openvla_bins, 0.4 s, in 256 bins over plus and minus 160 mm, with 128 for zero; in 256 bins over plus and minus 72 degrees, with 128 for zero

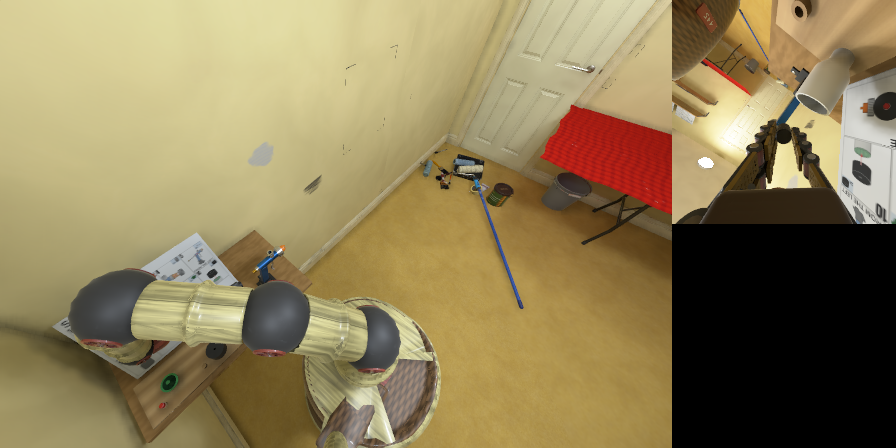R -358 227 832, 65 -39 66, -70 4 71, 23. Base. Camera 956, 1 -60 -80

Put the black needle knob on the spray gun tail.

143 113 139 141 144 115 26 128 128 128
